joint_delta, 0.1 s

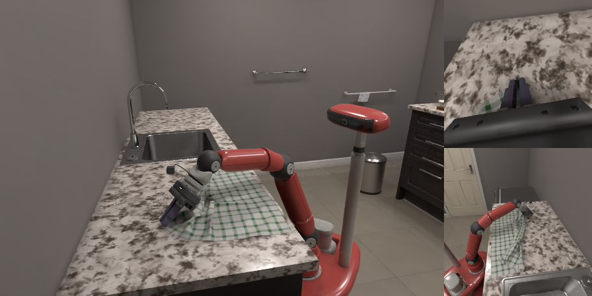R joints 46 16 30 65 -11 54 8, 628 -260 928, 68 -28 -68, -42 -91 -4, 8. Torso joints 183. Camera 1134 317 1415, -77 -54 -33, -57 82 -3

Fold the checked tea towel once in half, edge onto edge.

R505500500499505501494501
